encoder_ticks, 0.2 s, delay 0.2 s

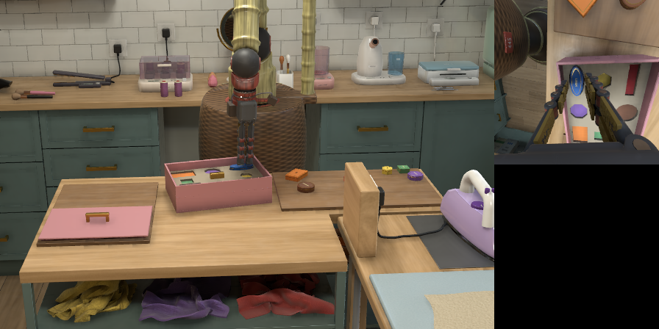R joints 3 3 38 108 -4 38 76, 441 -29 98, -12 -4 -99, 96 25 -12, 33. Torso joints 271. Camera 2557 -10 829, -94 0 -34, 0 100 -1
2077,2084,2477,3277,2005,2477,2915,33,271

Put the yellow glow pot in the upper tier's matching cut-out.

1948,2043,2466,3304,2034,2494,3012,45,271
